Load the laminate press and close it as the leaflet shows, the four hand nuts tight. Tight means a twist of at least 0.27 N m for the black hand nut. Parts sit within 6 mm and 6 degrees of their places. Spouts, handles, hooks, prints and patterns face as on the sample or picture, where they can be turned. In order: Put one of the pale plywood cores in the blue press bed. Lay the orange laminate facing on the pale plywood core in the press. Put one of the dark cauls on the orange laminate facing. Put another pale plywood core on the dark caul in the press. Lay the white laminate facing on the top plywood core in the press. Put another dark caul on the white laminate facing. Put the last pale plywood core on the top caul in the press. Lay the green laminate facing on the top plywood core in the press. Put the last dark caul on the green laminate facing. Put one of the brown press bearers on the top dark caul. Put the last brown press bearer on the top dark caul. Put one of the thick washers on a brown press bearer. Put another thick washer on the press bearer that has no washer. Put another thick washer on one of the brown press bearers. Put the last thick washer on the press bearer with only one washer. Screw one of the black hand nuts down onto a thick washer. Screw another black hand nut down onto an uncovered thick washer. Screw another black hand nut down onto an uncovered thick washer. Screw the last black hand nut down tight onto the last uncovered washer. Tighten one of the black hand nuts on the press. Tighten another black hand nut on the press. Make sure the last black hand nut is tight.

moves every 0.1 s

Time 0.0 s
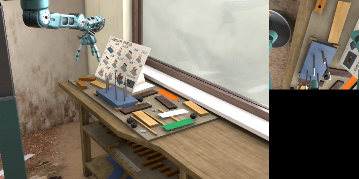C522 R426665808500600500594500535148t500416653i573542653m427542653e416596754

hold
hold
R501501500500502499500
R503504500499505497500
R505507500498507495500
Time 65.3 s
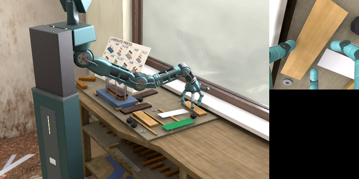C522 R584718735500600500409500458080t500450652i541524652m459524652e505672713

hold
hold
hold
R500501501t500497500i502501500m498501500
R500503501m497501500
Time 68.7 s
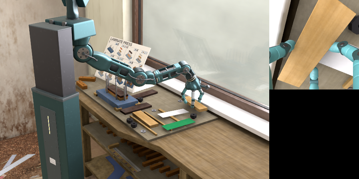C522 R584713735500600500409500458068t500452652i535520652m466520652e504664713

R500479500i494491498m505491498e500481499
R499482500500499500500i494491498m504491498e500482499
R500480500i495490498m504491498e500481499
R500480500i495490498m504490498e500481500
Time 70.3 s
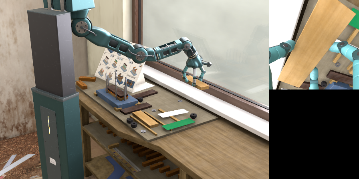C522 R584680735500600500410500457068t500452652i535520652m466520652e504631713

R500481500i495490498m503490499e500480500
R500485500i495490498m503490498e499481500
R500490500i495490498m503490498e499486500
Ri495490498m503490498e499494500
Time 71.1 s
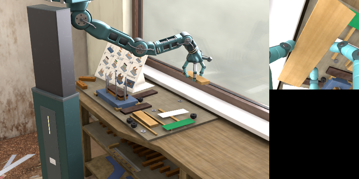C522 R584673735500600500410500457068t500452652i535520652m466520652e504623713

R499496501500499500500i495490498m503490498
R499488504501495499500i495490498m503490498
R499480508501489498500i495490498m503490498
R498477513501480495500i495490498m503490498
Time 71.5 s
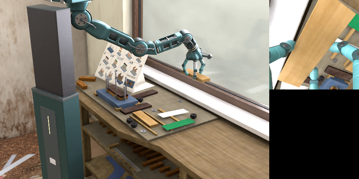C522 R584669737501600501413501450068t500452652i535520652m466520652e504623713

R496478519501473492500i495490498m503490499
R495482521500470490500i495490498m503490499
R495486521500470489500i495490498m503490499
R496488520500470489500i495490498m503490498
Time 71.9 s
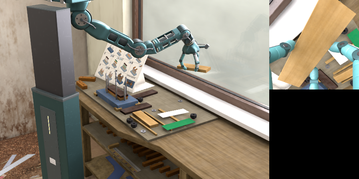C522 R583661745514599504442512419068t500452652i535520652m466520652e503625714

R496489520499470488500i495490498m503490498
R496490520498470487500i495490498m503490498
R495491520497470487500i495490498m503490498
R496491519496471488500i495490498m503490499
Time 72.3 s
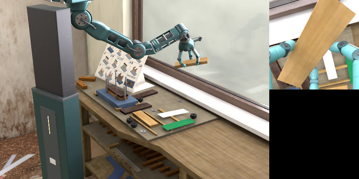C522 R581657754529595511485516402068t500452652i535520652m466520652e501627715

R496492520495471488500i495490498m503490499
R496492520494471488500i495490498m503490499
R495493520493471488500i495490498m503490498
R495493519492471488500i495490498m503490498
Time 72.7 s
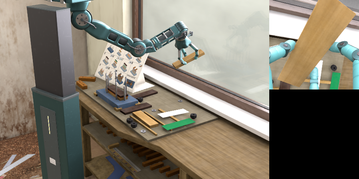C522 R580654762540590517529505405068t500452652i535520652m466520652e502624718

R495493519492472488500i496490498m503490498
R494493520491472488500i496490498m503490498
R494493520490472489500i496490498m503490498
R495494519489472489500i496490498m503490499
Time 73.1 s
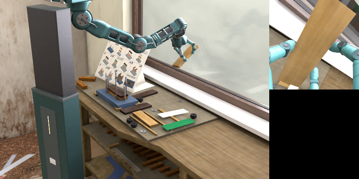C522 R578651771546585524565485425068t500452652i535520652m466520652e503620723

R495494519488472489500i496490498m503490499
R494494519487472490500i496490498m503490499
R494493519487472490500i496490498m503490498
R494494519487473490500i496490498m503490498
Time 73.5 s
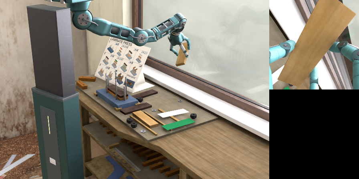C522 R576649779549583528585463462068t500452652i535520652m466520652e504612730

R493494519487473489500i496490498m503490498
R493494518486473490500i496490498m503490498
R493495518486473490500i496490498m503490498
R493495518486473490500i496490498m503490498
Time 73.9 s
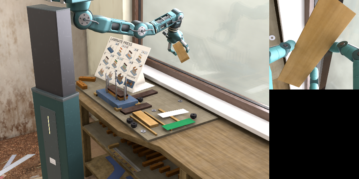C522 R573647787549581532584447506068t500452652i535520652m466520652e503603738

R492495517486473490500i496490498m503490498
R492494517486473490500i496490498m503490498
R491495517486473490500i496490498m503490498
R492495517486473490500i496490499m503490499
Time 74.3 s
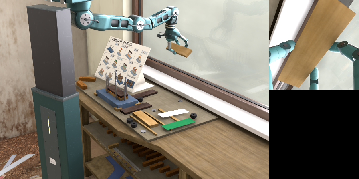C522 R570645794548581534565441548068t500452652i535520652m466520651e500598746

R492496516486473489500i496490498m502491499
R491496516486473489500i496490498m502491499
R490497515486473489500i495490498m503490499
R490495515486473489500i496490498m503490498
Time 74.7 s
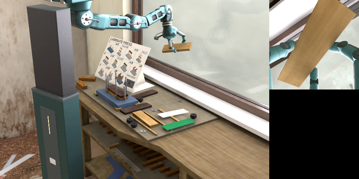C522 R566643801546581537529447580068t500452652i535520652m466520652e495598752

R490496515486473489500i496490498m503490498
R489496514486473489500i496490498m503490498
R489496513486473489500i496490499m502491499
R489497513486473489500i496490499m502491499
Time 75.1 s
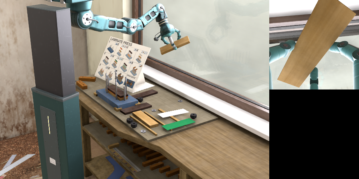C522 R562642807544582538487464592068t500452652i535520652m466520651e489604756

R489497513486473489500i496490499m502491499
R488497512486473490500i495490498m503490499
R487498511486473491500i495490498m503490499
R486498510486473492500i495490498m503490499
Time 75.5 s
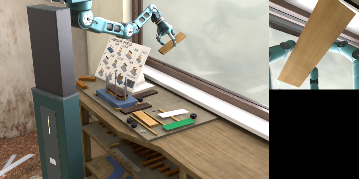C522 R557641813540583538447488584068t500452652i535520652m466520652e483611758

R486498510486472492500i495490498m503490499
R486498510486472493500i495490498m503490499
R484499509485472494500i495490498m503490498
R483498508485472495500i495490498m503490498
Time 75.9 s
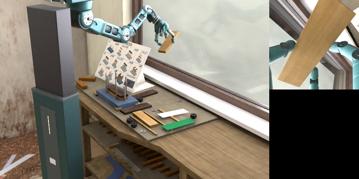C522 R550640817534587535417510556068t500452652i535520652m466520652e479617758

R483499507485472496500i495490498m503490498
R483499506485471498500i495490498m502491499
R481501505485471500500i495490498m502491499
R480501503485472501500i495490498m502491499
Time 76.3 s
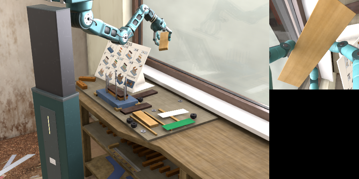C522 R542640819523593527403521513068t500452652i535520652m466520652e477619759

R478501502485472502500i495490498m503490498
R475502500485472504500i495490498m503490498
R471504498486472506500i495490498m503490498
R463506493487474507500i495490498m502491499
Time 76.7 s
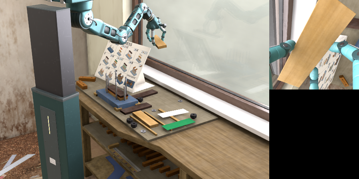C522 R531642819510599513406513469068t500452652i535520652m466520652e476619759

R457509487488478507500i496490498m502491499
R453511482491486505500i496490498m502491499
R452512477495494504500i496490498m503490498
R453513473i496490498m503490498
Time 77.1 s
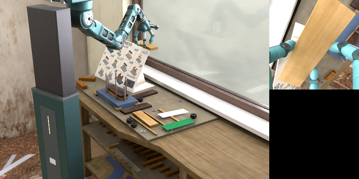C522 R512646812501600501415501448068t500452652i535520652m466520652e469629757

R459513473i496490498m503490498
R476508482500501500500i496490498m502491498
R492503493i496490498m502491499
Rt500514497i496490498m502491499
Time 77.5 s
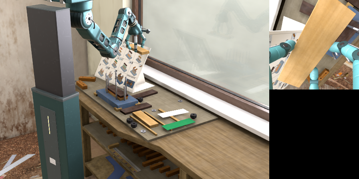C522 R501649805501600501415502448068t500452652i535520652m466520651e462638753

R501500501i496490498m502491499
Ri496490498m503490498
Ri496490498m503490499
R499499499i496490498m503490499
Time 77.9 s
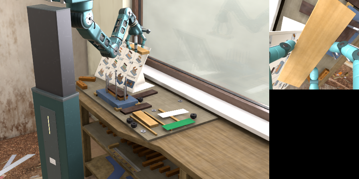C522 R501650805500600501414501448068t500452652i535520652m466520652e462637753

Ri496490498m502491499
Ri496490498m503491499
Ri496490499m503491499
Ri496490499m503490499
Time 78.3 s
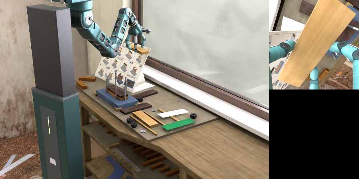C522 R501650805500600501414501448068t500452652i535520652m466520652e462638753

Ri496490498m503490498
R489503491i495490498m503491498
R472510479501500499500i495490498m503491498
R461515469i496490498m502491499
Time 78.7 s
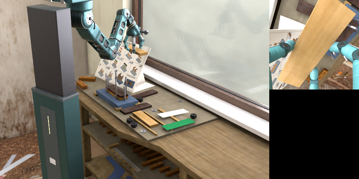C522 R496652801501600502414502448068t500452652i535520652m466520652e459642750

R459517465501500499500i496490498m502491499
R461519465501500500500i496490498m502491499
R463522465t500514498i496490498m503490499
R465526466i496490498m503490499
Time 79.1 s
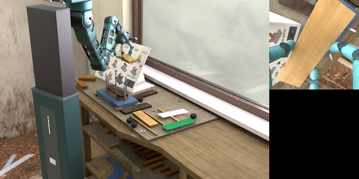C522 R479660786502600504414504448068t500452652i535520652m466520652e448654737

R467530467i496490498m503490499
R473530472499500501500i496490498m503491498
R482529480497500501500i496490498m502491498
R490524490497500501500i496490498m502491498
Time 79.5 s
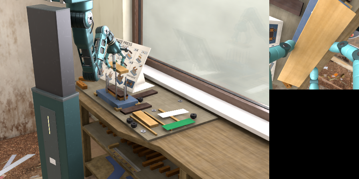C522 R468672774501600502414502448068t500452652i535520652m466520652e439663721

R496518496498500502500i496490498m502491498
R499510499i496490498m502491499
Ri496490498m502491499
Ri496490498m502491499
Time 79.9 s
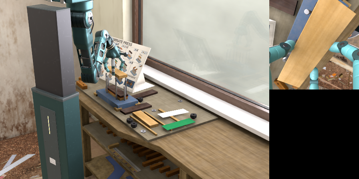C522 R467677773500600500414500448068t500452652i535520652m466520652e438664717

Ri496490498m503491499
Ri496490499m503491499
R501501500500499499500i496490499m503491499
R501504501500498499500i496490499m502491499
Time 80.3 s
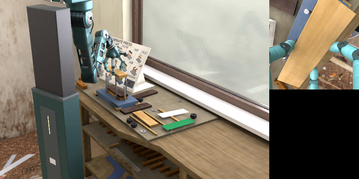C522 R467677773500600500415500448069t500452652i535520652m466520652e437664717

R501507501500498500500i495490498m502491499
R501507500i495490498m502491499
R500508499i495490498m503491499
R500510500i496490498m503491499
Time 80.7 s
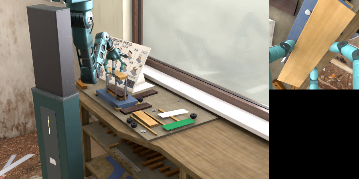C522 R467681774500600500415500447068t500452652i535520652m466520652e437664715

R500517500i496490498m503491499
R500525500i496490498m503491499
R500531500i496490498m503491499
R500533500i496490498m503491498
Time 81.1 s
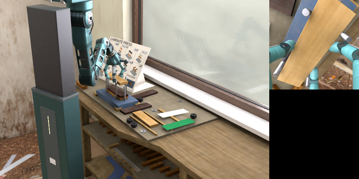C522 R467690774500600500416500446068t500452652i535520652m466520652e435665709

R500533499i496490498m503491498
R500533500i496490498m503491498
R501527500i496490498m502491499
R501518500i496490498m502491499
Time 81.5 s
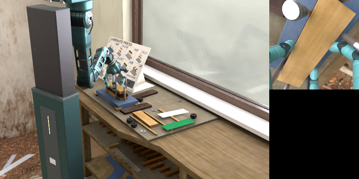C522 R467704774500600500415500447068t500452652i535520652m466520652e434666704

R501508500i496490498m502491499
Ri496490498m503491499
Ri496490498m503491498
Ri496490498m503491498
Ri495493499m504493499
Rt500507499i498495499m501496499
Rt500499500i500500501m500500501
Ri501500500m499501500
Rt500499500i502501500m498501500
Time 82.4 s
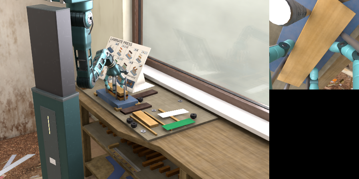C522 R467706774501600500415500447072t500449652i535520652m465520652e433666703

Rt500499500i502501500m498501500
Rt500497500i504502500m497502500
Rt500496500i505503500m496502500
Rt500497500m496503500
Rt500501500i505503500m496502500
Rt500503500i504502499
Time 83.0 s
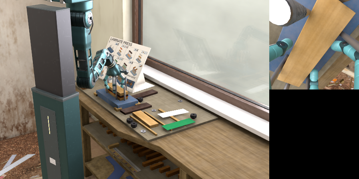C522 R467706774501600500415501447080t500446652i539523652m461523652e433666703

Rt500504500
hold
hold
Ri501500500
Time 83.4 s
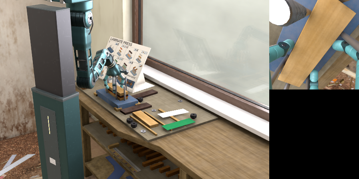C522 R467706774501600500415501447080t500449652i541524651m459523652e433666703

Ri499500500m501500500
hold
R500497500
R500492500i499499501
R501482500m501499500
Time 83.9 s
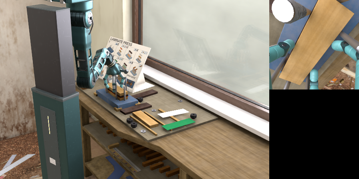C522 R467704774500600500415501447079t500449652i540523652m460523652e433666703

R501471500
R500463500
R500461500i499500500
R500461500
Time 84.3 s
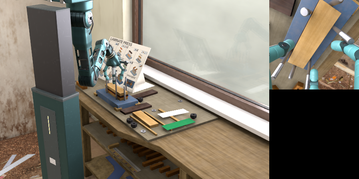C522 R467689774500600501415501447078t500449652i539523652m461523652e435665709

R501461500t500502500i498499500m502499500
R509467495499504500500t500501500i503502500m498501500
R522478487499512501500m496502500
R532488482499517501500
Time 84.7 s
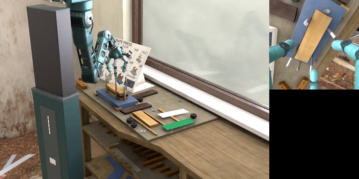C522 R473677770500600500410500456080t500450652i541524652m459524652e439664717

R536495480499518501500i502501500
R537499480499518501500
R537501480499519500500
R536502481499519500500
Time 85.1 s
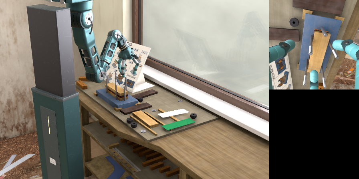C522 R488676762498600500402498482082t500450652i542524652m457525652e445663718

R535502481499519500500
R536503480499519500500
R536504480498519500500
R536505480498518500500
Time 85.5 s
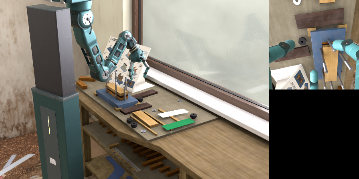C522 R504678753497600498401497510082t500450652i542524652m457525652e451661719

R536506481499518500500
R536507481499518499500
R535507480499519499500
R535508480498519500500
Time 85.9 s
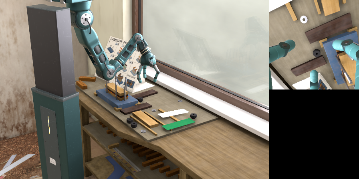C522 R519681745496600498407497537082t500450652i542524652m457525652e459659719

R536509480498518500500
R536510480499518500500
R536511480499519499500
R536513481498519499500
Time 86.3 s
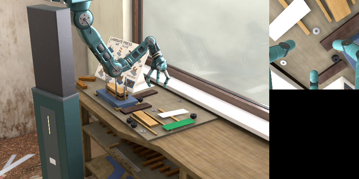C522 R534685736495600497421498561082t500450652i542524652m457525652e469654719

R535515481498518500500
R536519481499518500500
R536523480499518499500
R530526483498516499500
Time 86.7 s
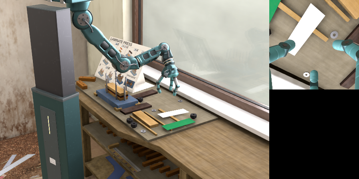C522 R549694728494600497440499580082t500450652i542524652m457525652e481647718

R521527488498512499500
R512523494499507499500
R505517497
R501509499
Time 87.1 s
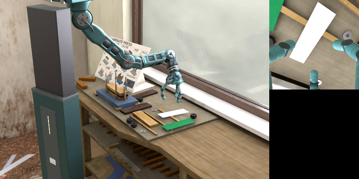C522 R554703725494600496447500585082t500450652i542524652m457525652e487643719

R500504500500500500500
hold
hold
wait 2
R499501500
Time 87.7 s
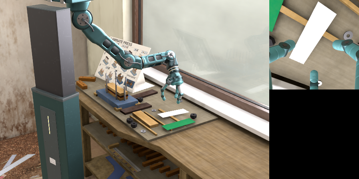C522 R554703725494600496447500585082t500450652i542524652m457525652e487642719

R499506500e499506500
R500514500e500514500
R500520500e500521500
R500520500e500522500
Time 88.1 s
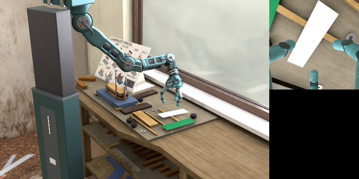C522 R554709725494600496447500585082t500450652i542524652m457525652e487647719

R500516500e500517500
R500508500e500509500
hold
hold
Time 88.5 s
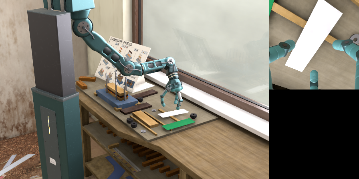C522 R554713725494600496447500585082t500450652i542524652m457525652e487652719

hold
hold
R499513501
R498525501501501501500
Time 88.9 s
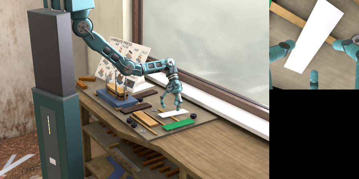C522 R554717725493600496447500585082t500450652i542524652m457525652e487652719

R499524501
R501514500
R500506500
hold
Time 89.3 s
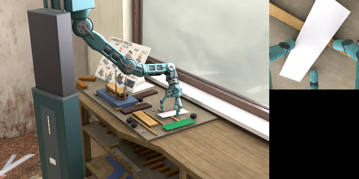C522 R554722725493600497448499585082t500450652i542524652m457525652e488650719

Ri498499500m502499500
Ri493496500m507496500
Ri490494500m510494500
Ri490494500m510494500
